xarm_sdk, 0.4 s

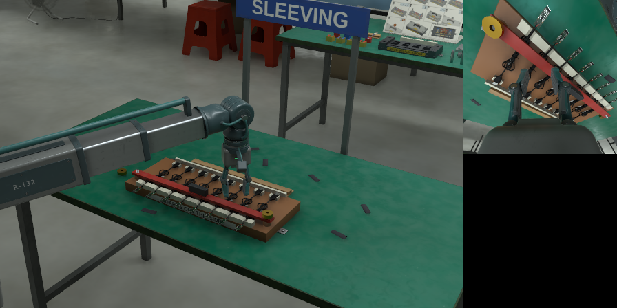R 766 38 100, 0 0 -100, -97 23 0, 42. Base. Camera 186 -1218 903, 37 81 -45, 91 -41 1
arm.set_servo_cartesian([765.6, 37.7, 99.6, -179.8, -0.1, -103.6])
arm.set_gripper_position(370)
base.move(0.0, 0.0, 0.0)

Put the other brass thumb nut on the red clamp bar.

arm.set_servo_cartesian([713.2, 130.3, 100.0, -180.0, -0.1, -44.3])
